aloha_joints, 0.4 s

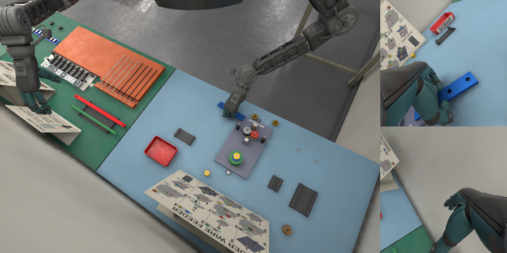R joints -30 59 47 129 66 -80 14, 405 -467 411, 0 0 -100, 100 0 0, 96, tips 15 -12 123, 21 106 124, 4 106 125, -13 107 122. L joints 3 52 -73 114 -18 -42 54, 250 139 3, 4 8 -100, -80 60 2, 14, tips 17 -25 106, 18 -65 107, 7 -44 73, -10 -40 65. Torso joints 526. Base. Camera 751 64 974, -40 -12 -91, -6 99 -10
[0.053, 0.903, -1.274, 1.986, -0.306, -0.732, 0.949, 0.14, 0.017, -0.025, 0.106, 0.018, -0.065, 0.107, 0.007, -0.044, 0.073, -0.010, -0.040, 0.065, -0.530, 1.032, 0.822, 2.243, 1.158, -1.390, 0.246, 1.00, 0.015, -0.012, 0.123, 0.021, 0.106, 0.124, 0.004, 0.106, 0.125, -0.013, 0.107, 0.122, 0.526, 0.000, 0.000, 0.000]

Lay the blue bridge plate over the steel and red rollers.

[0.062, 0.953, -1.260, 2.071, -0.258, -0.766, 0.935, 0.00, 0.019, -0.042, 0.100, 0.021, -0.049, 0.100, 0.007, -0.044, 0.068, -0.010, -0.040, 0.060, -0.530, 1.032, 0.821, 2.244, 1.158, -1.389, 0.247, 1.00, 0.015, -0.012, 0.123, 0.021, 0.106, 0.124, 0.004, 0.106, 0.125, -0.013, 0.107, 0.122, 0.526, 0.000, 0.000, 0.000]
